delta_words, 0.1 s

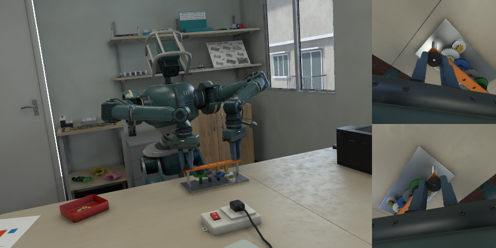R -33 384 1276, 0 100 0, -95 0 32, 25. L 174 385 1349, 0 100 0, -68 0 -73, 23. Base. Camera 1233, -2 17 99, 100 10 0

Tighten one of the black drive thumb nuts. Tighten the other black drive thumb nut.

R right 1 away 1 cw 30 close 6 L near 1 cw 30 close 5 B500500500
